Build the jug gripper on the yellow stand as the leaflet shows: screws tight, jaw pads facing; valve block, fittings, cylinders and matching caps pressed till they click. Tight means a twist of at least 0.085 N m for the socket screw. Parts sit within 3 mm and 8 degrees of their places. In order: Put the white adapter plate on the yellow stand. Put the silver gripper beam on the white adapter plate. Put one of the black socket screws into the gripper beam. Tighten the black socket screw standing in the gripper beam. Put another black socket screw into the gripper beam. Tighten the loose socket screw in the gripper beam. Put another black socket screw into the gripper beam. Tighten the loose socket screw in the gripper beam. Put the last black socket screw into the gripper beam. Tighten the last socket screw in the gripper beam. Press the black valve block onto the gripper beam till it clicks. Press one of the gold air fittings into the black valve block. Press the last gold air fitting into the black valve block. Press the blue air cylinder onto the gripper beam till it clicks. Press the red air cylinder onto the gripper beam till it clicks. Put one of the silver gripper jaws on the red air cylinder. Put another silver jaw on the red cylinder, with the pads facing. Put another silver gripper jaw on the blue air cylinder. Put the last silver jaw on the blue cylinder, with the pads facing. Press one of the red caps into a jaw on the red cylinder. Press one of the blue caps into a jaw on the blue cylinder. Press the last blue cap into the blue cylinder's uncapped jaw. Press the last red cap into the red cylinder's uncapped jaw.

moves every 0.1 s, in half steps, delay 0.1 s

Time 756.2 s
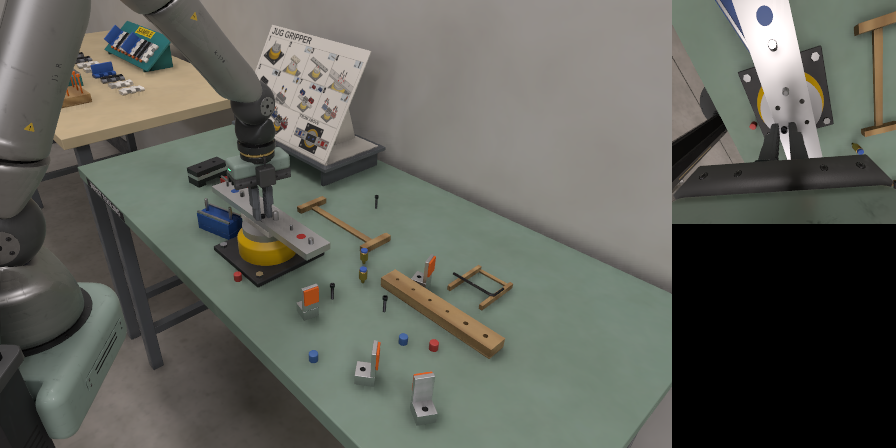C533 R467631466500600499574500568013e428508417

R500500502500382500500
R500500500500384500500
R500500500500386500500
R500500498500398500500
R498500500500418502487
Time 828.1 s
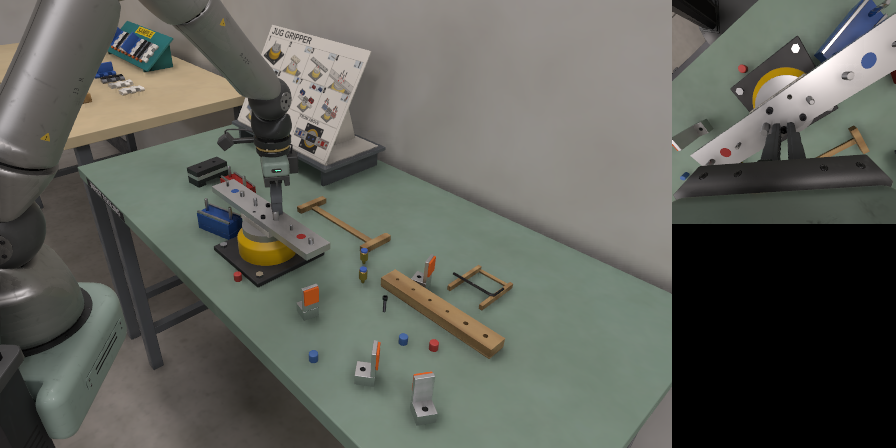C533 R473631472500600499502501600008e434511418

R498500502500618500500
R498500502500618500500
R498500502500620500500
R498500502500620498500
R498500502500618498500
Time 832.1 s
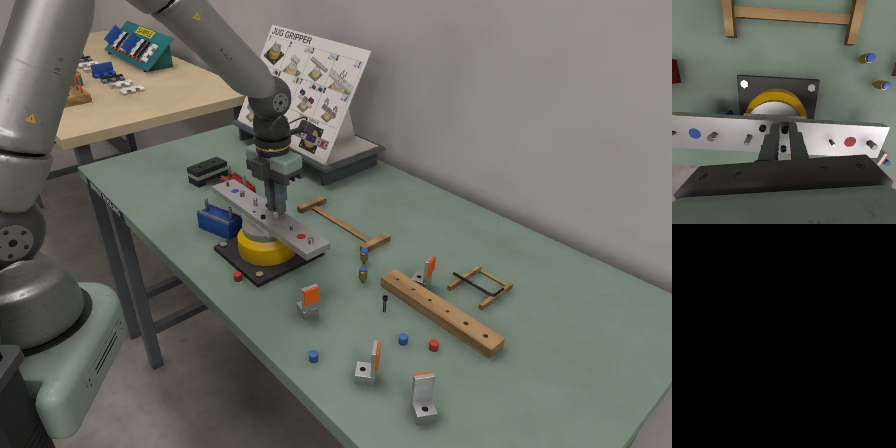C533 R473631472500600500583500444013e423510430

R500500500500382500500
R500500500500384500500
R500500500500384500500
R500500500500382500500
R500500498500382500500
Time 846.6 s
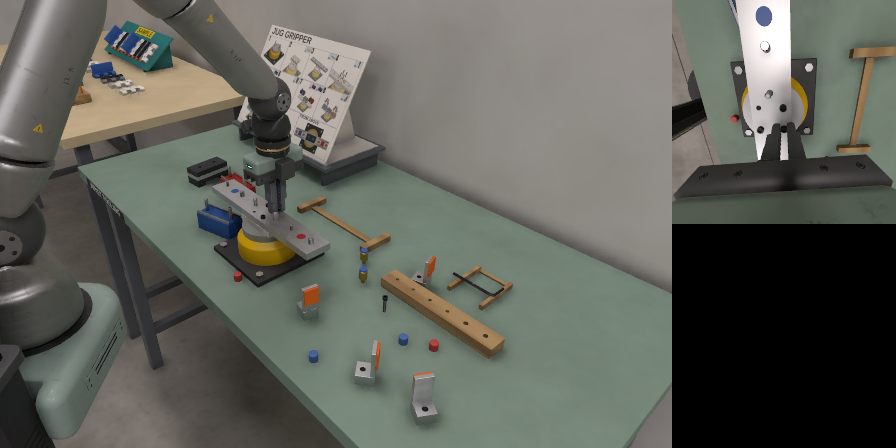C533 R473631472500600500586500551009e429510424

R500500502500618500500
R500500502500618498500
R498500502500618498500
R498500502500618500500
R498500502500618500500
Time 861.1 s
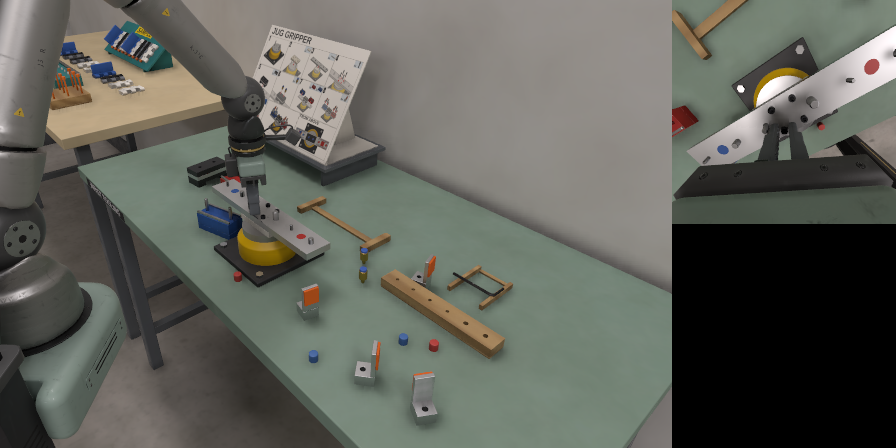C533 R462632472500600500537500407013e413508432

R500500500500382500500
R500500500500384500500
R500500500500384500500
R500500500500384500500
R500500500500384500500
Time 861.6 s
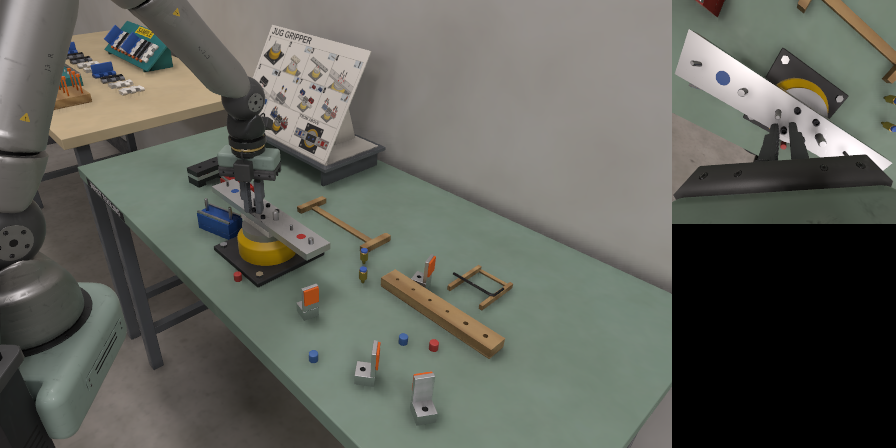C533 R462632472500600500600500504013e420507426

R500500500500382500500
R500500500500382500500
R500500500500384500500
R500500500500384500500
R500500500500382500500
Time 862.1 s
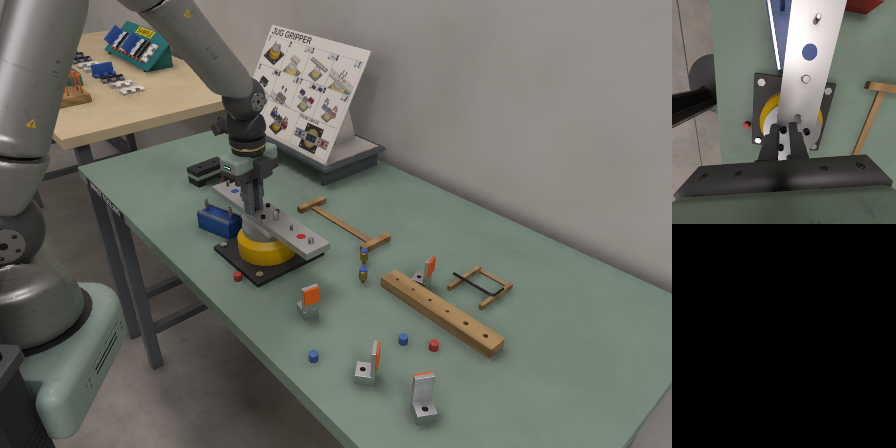C533 R462631472500600500550500586013e424508422

R500500500500386500500
R500500500500398500500
R500500500500418500487
R500500500500454500500
R500500500500486500500
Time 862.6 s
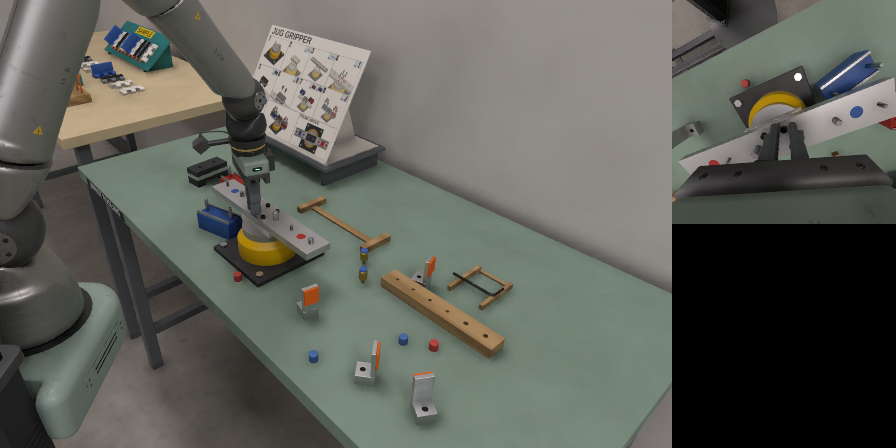C533 R462631472500600500451500587009e430509417

hold
hold
hold
R500500500500550500500
R500500500500598500500
R498500500500616500500
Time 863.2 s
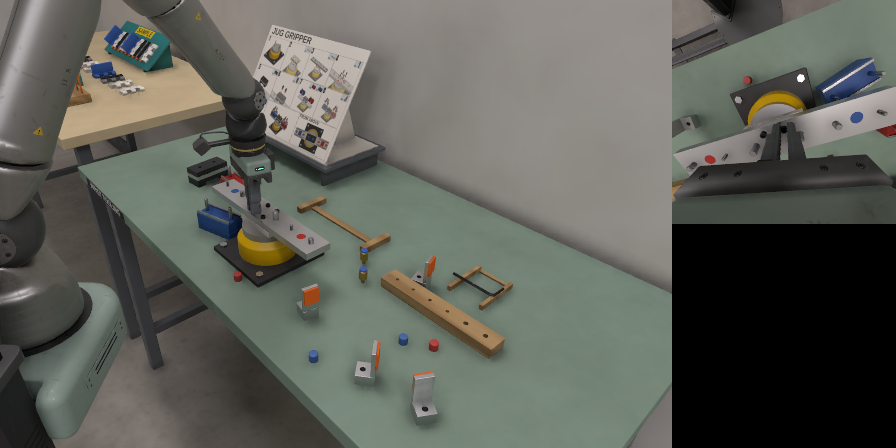C533 R462631472500600500473500596009e428508419

R498500500502618500500
R498500502500616500500
R498500502500616500500
R500500502500618500500
R500500502500618500500
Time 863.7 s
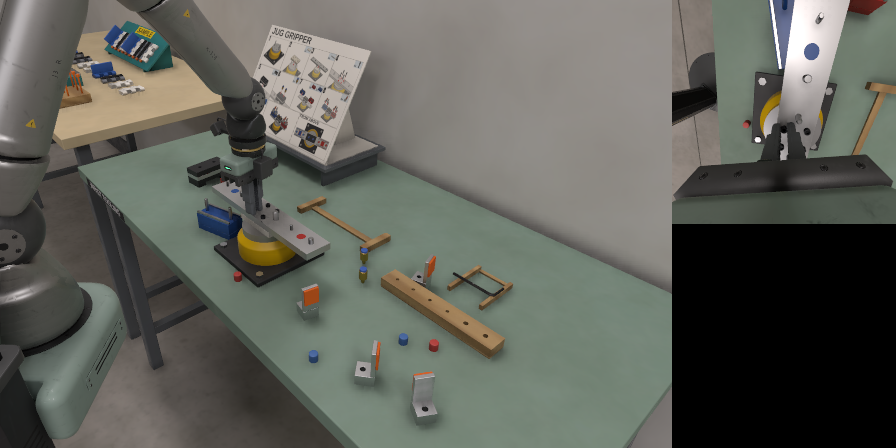C533 R462631472500600500567500574009e423507423

R500500502500616500500
R500500502502616500500
R500500502502618500500
R500500502500618500500
R500500502500618500500
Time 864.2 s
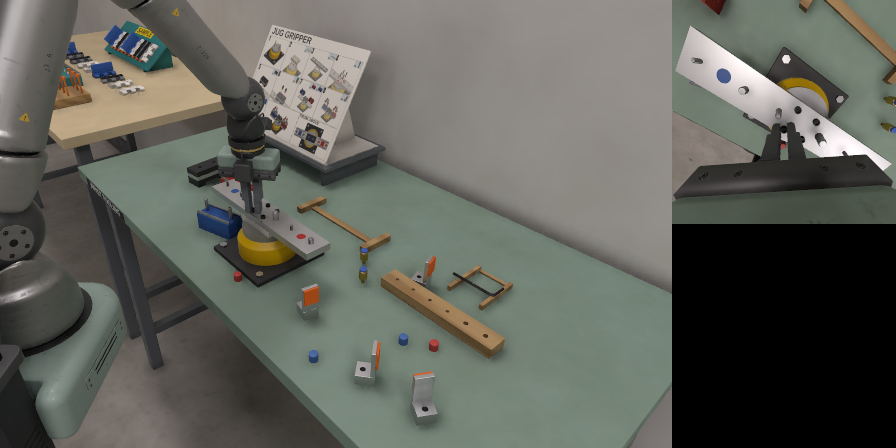C533 R462631472500600500592500461009e416507429

R500500502500618500500
R500500502500616500500
R502500502500616500500
R502500502502618500500
R502500502500618498500
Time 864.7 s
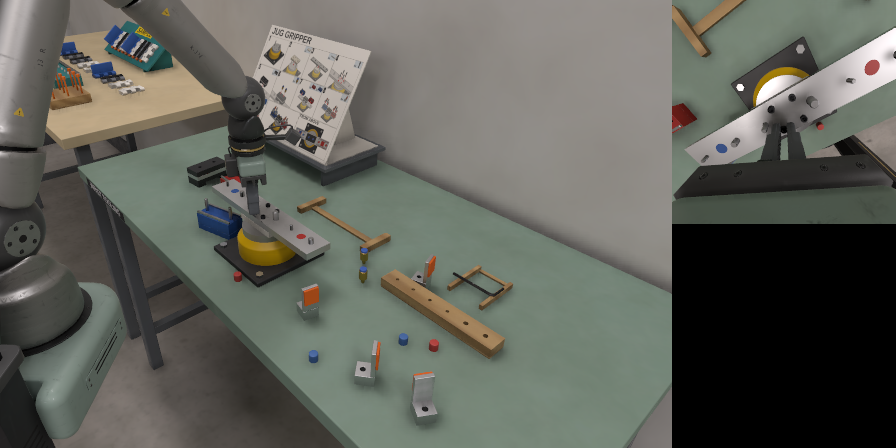C533 R461632472500600500505500400009e410508434

R502500502500616498500e480504517
R502498502500616500500
R502498500502618500500
R502498500500618498500
R500498500500618498500
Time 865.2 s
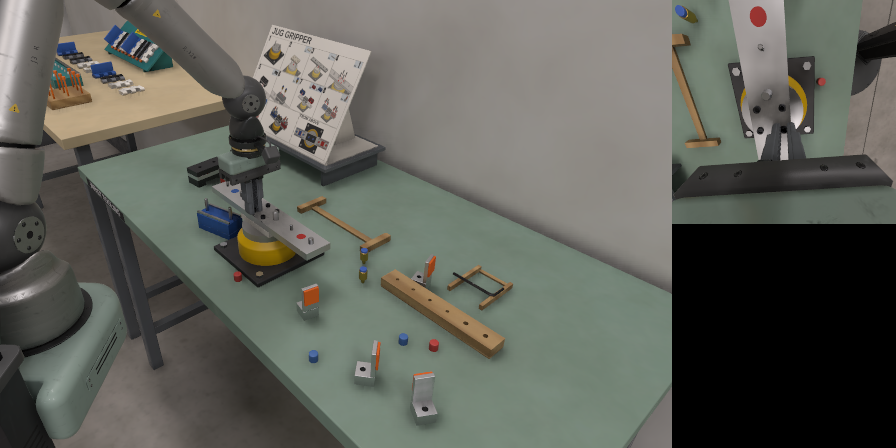C533 R462632472500600500412500452009e404510440

R500498500500614500500
R500498500500602500500
R500498500500582500510
R500498500500546500504
hold
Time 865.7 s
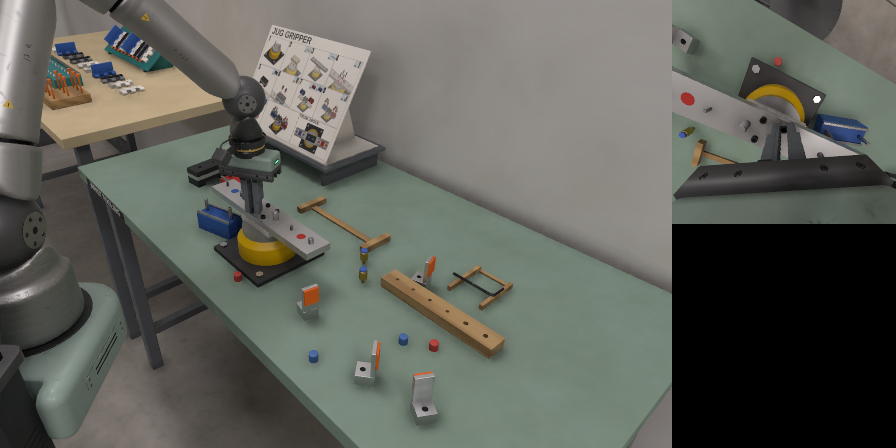C533 R462631472500600500409500541016e399513446

R500500500500502498500
R500502500500492500500
R500502500500450500500
R502500500500406500500
R500498498500386500500
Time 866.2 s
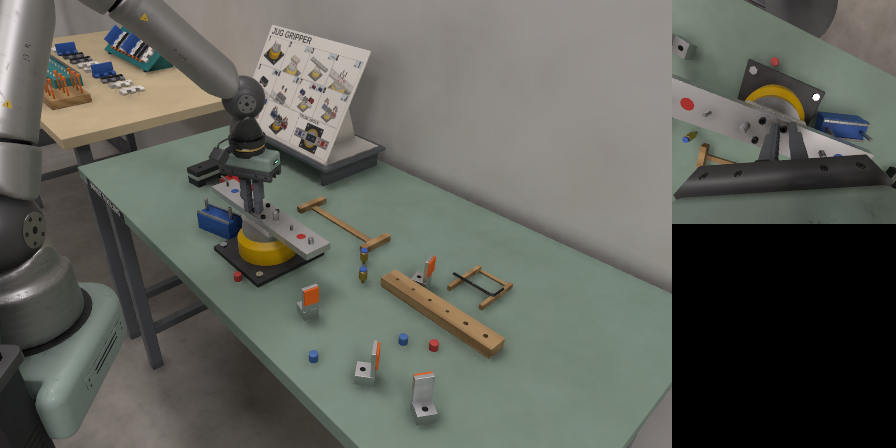C533 R462632472500600500402500518013e401512444

R500500500500382500500
R500500500500382500500
R500500500500384500500
R500500500500384500500
R500500500500382500500
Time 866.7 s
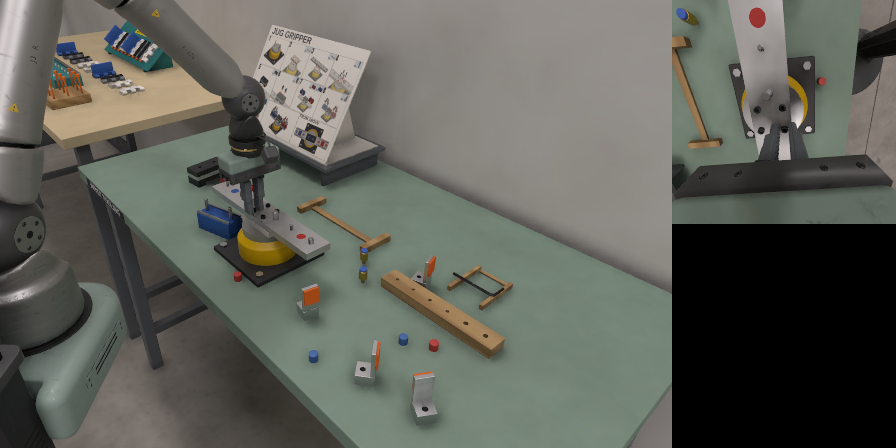C533 R462632472500600500441500420013e408509436

R500500500500382500500
R500500500500384500500
R500500500500384500500
R500498500500382500500
R500500500500382500500
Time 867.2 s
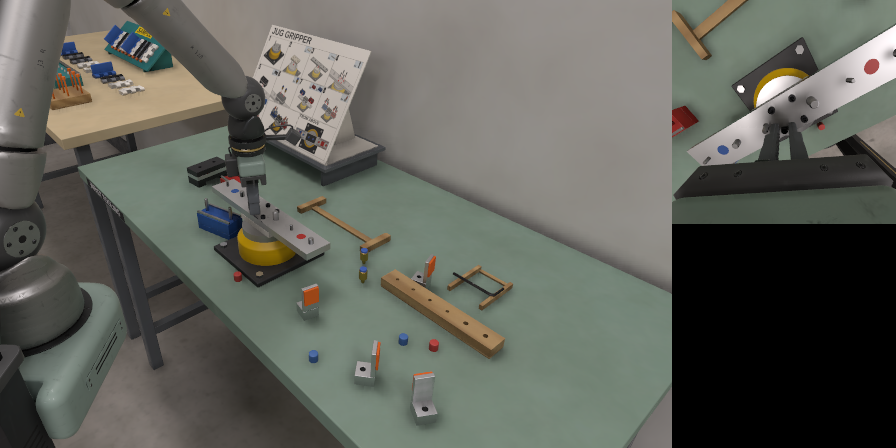C533 R462631472500600500536500407013e413508432

R500500500500384500500
R500500500500384500500
R500500500500382500500
R500500500500384500500
R500500500500384500500
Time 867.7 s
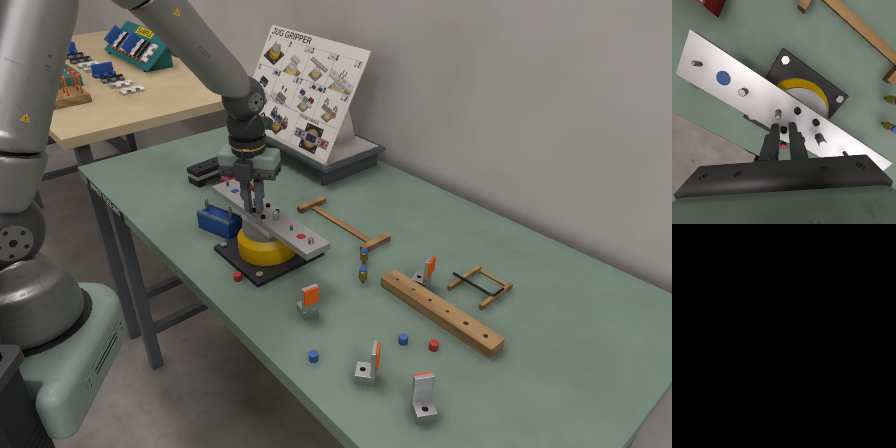C533 R462631472500600500600500504013e420507425

R500500500500382500500
R500500500500382500500
R500500500500384500500
R500500500500384500500
R500500500500382500500
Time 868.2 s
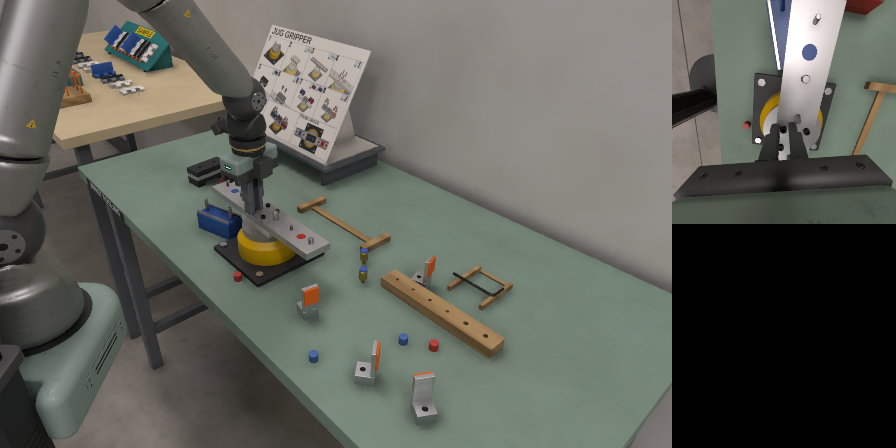C533 R462631472500600500540500592013e425508421

R500500500500386500500
R500500500500400500500
R500500500502418500487
R500500500502452500500
hold
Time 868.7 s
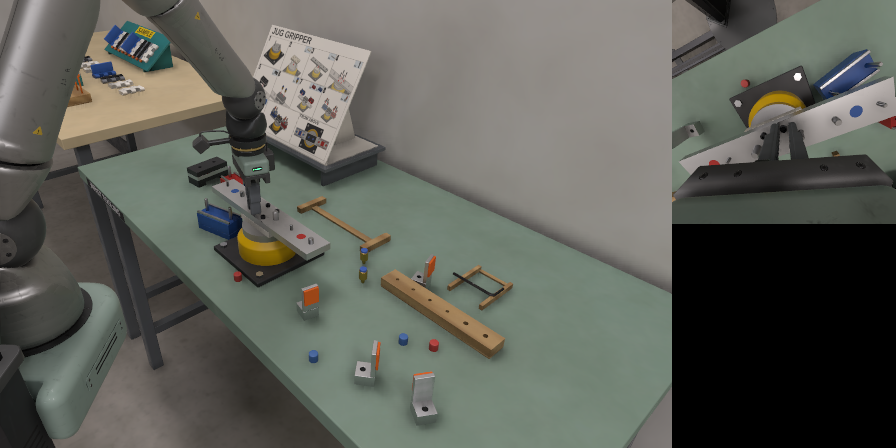C533 R462631472500600500451500587009e430509417

hold
hold
hold
R498500500500550500500
R498502500500600500500
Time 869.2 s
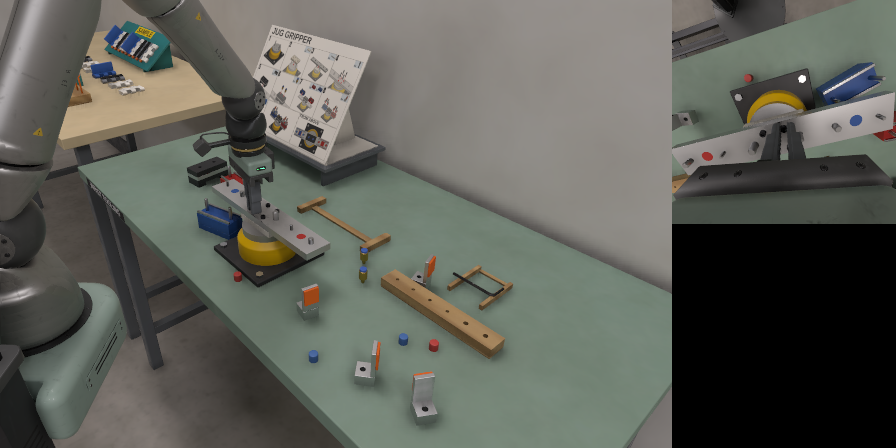C533 R462631472500600500463500593009e429508417

R498500500500616500500
R498500500500616500500
R498500500500618500500
R498500502500618500500
R498500502500618502500
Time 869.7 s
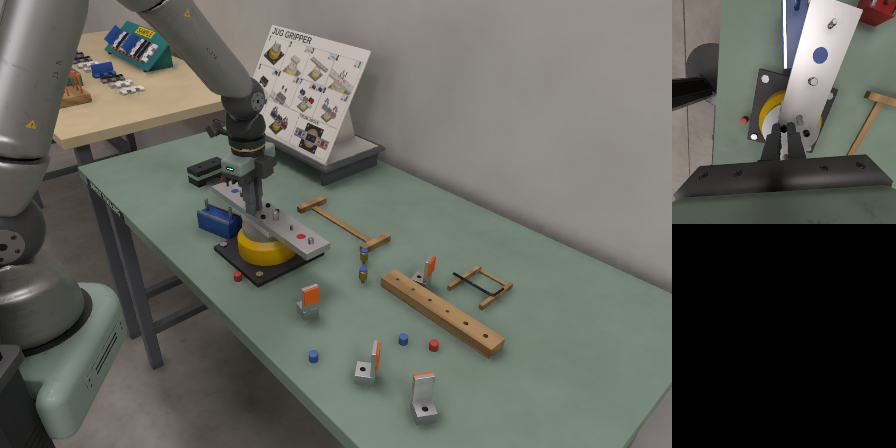C533 R462631472501600500567500574009e423507423

R498500502500618502500
R500500502500616500500
R500500502500616500500
R501500504500618500500
R501500504500618500500
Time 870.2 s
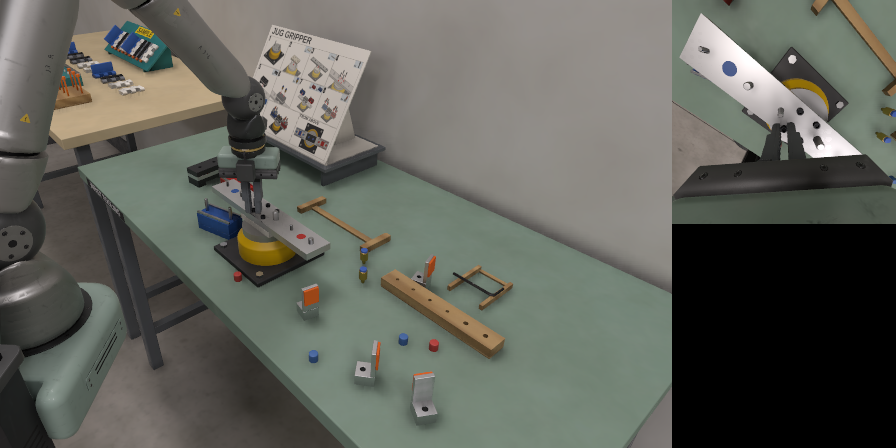C533 R462631472500600500596500472009e417507428

R501500504502616498500
R503500504502616498500
R502500502500618500500
R502500502500618500500
R502500502502618498500
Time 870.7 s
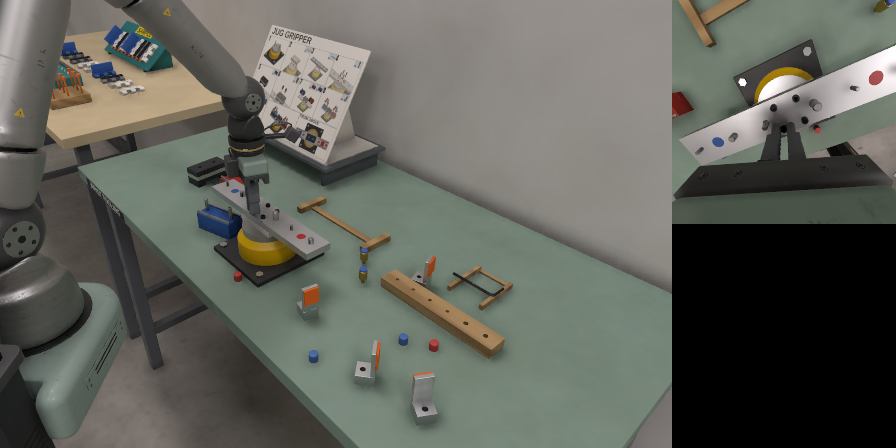C533 R461631472500600500517500401009e412508433

R502500502502618498500
R502500502500618500500
R502500502500618500500
R502500500500618500500
R502500500500616498500e479508521
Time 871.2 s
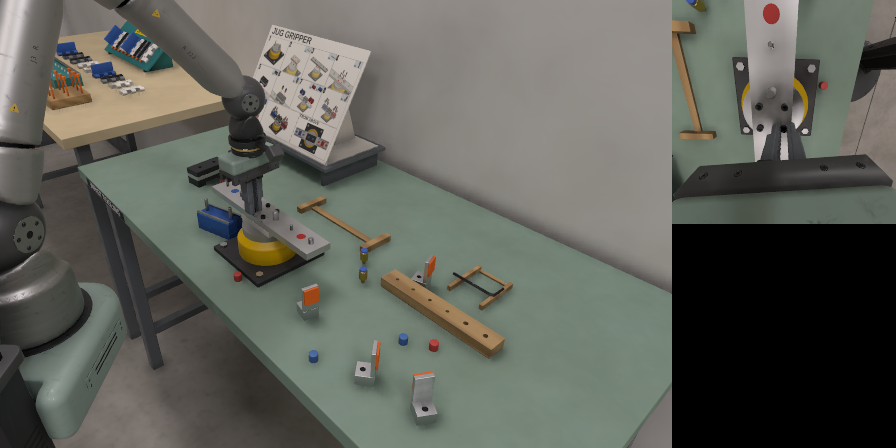C533 R461631472499600500418500443009e405510440

R502500500500616498500
R502500500500614500500
R500500500500602500500
R500500500500582498510
R500500500500546498504
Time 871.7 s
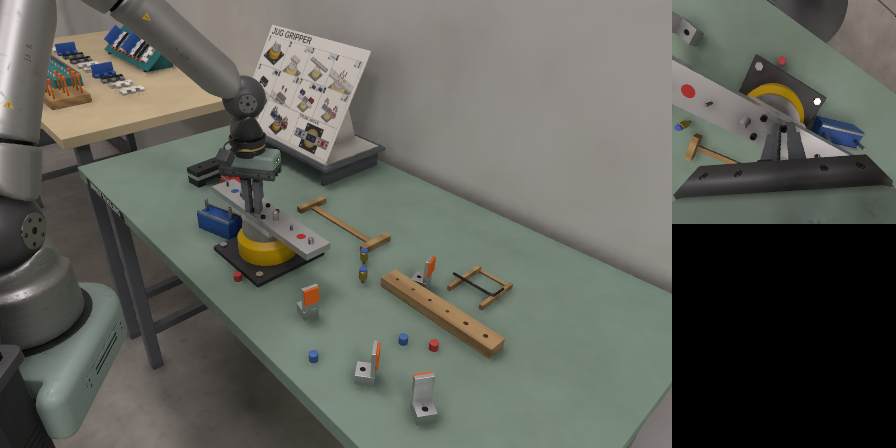C533 R462631472500600500407500537019e399513446

R500500500500508500500
R502500498500452500500
R500500500500404500500
R500500500500386500500
R500500500500384500500
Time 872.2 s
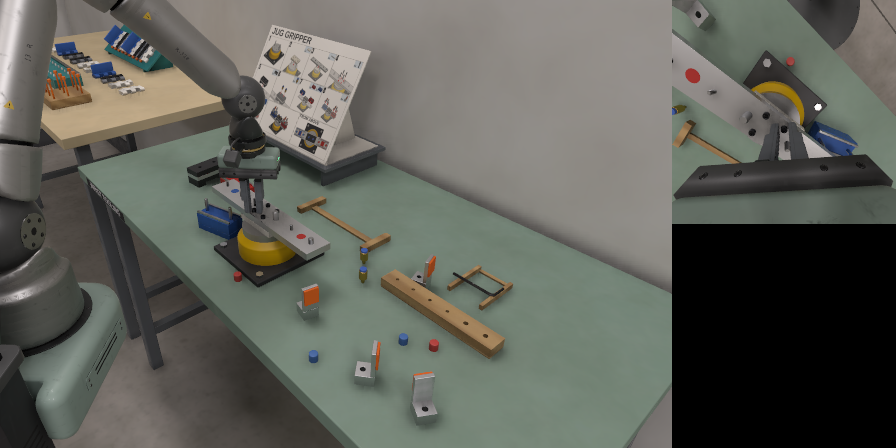C533 R462631472500600500401500485013e403511442

R500500500500382500500
R500498500500382500500
R500500500500384500500
R500500500500384500500
R500500500500382500500
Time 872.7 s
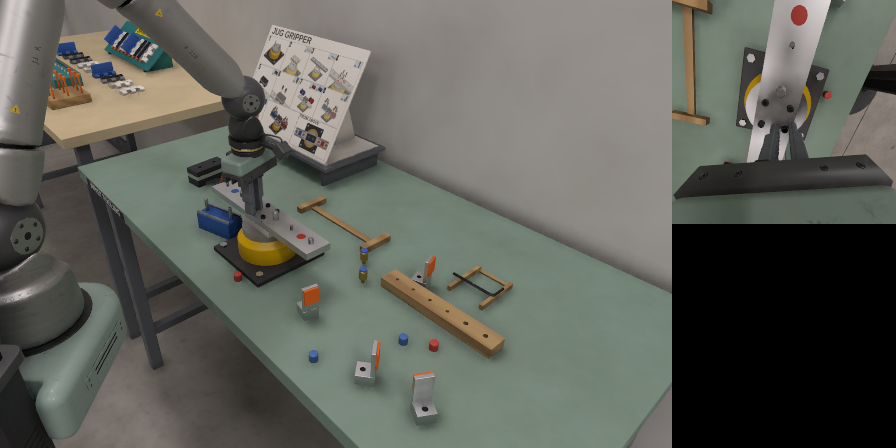C533 R462631472500600500470500405013e410509435

R500500500500382500500
R500500500500384500500
R500500500500384500500
R500500500500382500500
R500500500500382500500
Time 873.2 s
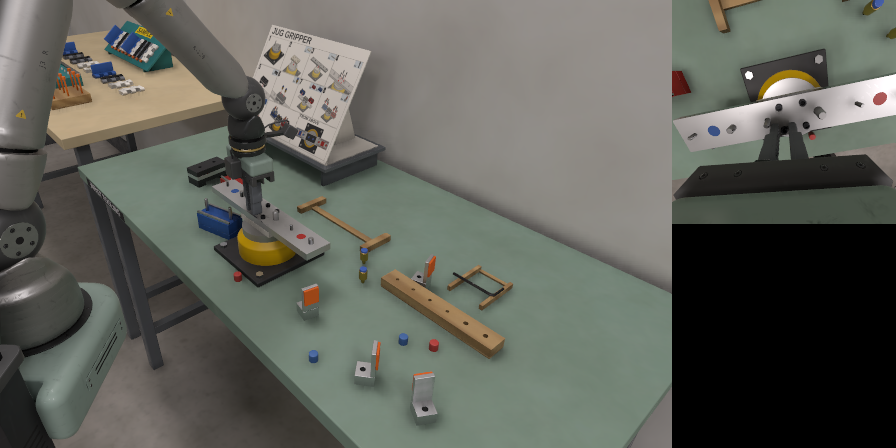C533 R462631472500600500565500424013e414508431

R500500500500384500500
R500500500500384500500
R500500500500382500500
R500500500500382500500
R500500500500382498500
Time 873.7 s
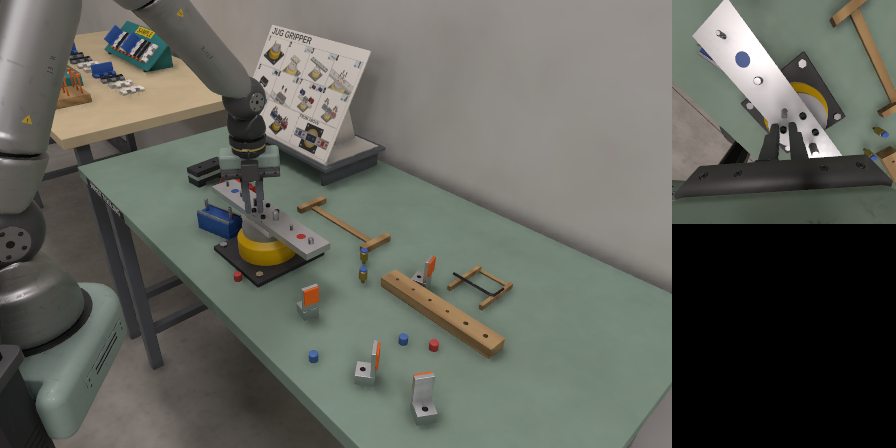C533 R462631472500600500597500526013e420507425

R500500500500384498500
R498500500500384500500
R500500500500384500500
R500500500500384500500
R500500500500386500500
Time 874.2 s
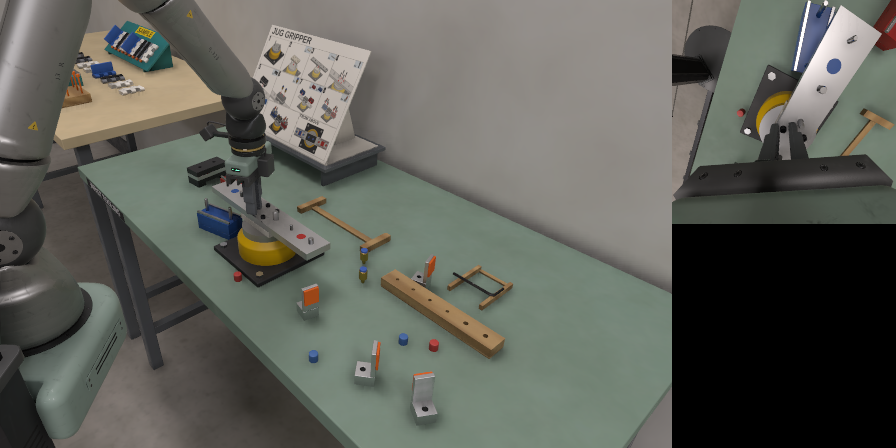C533 R462631472500600500508500600013e426508420

R500500500500398500500
R500500500500418500487
R500500500500452500500
hold
hold
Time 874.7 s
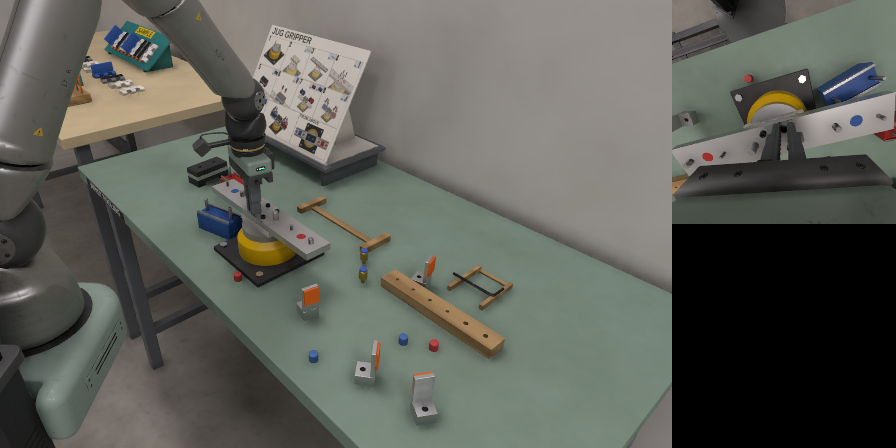C533 R462631472500600500449500586008e430509417

hold
hold
R500500500500550500500
R500500500500600500500
R500500500500616500500
R500500502500616500500
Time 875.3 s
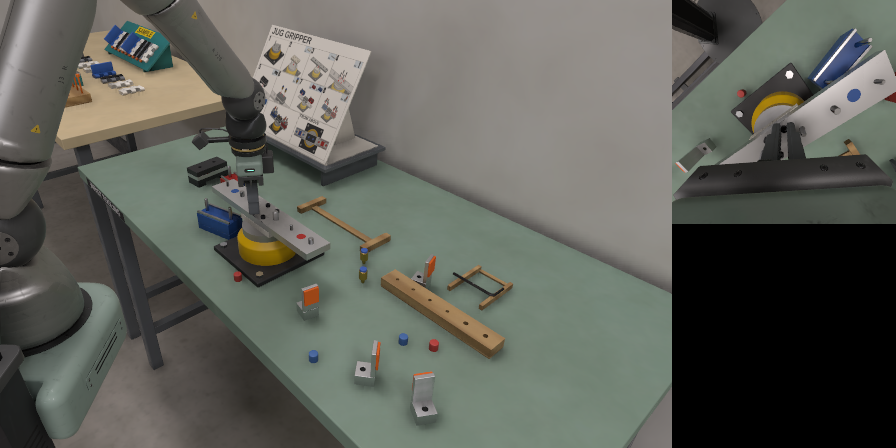C533 R462631472500600500495500600008e428508418

R500500502500616500500
R500500502500618500500
R500500502500618500500
R500500502500616500500
R500500502500616500500
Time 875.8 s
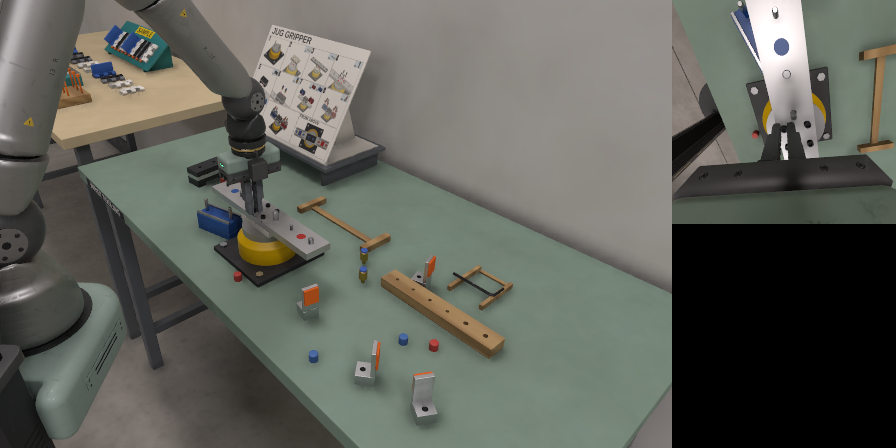C533 R462631472500600500593500538008e421507425

R500500502500618500500
R500500502500616500500
R500500502500616500500
R500500502500618500500
R500500502500618500500
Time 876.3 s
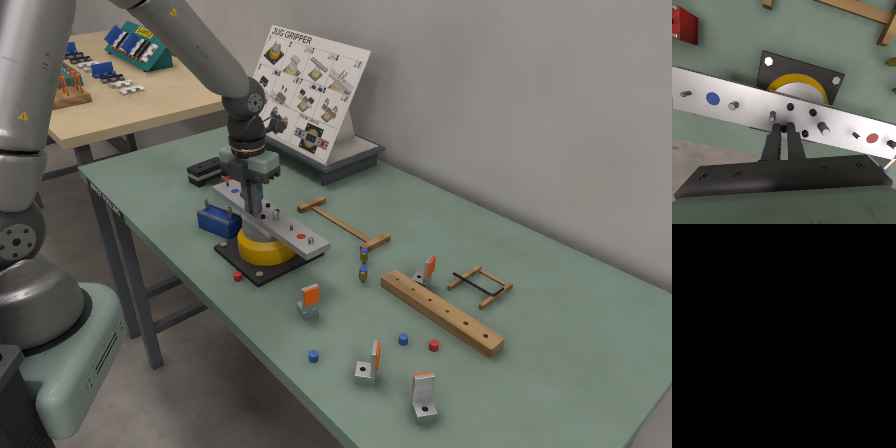C533 R462631472500600500574500433008e415508430

R500500502500616500500
R502500502500616498500
R502500502500618498500
R502500502500618500500
R502500502502618500500
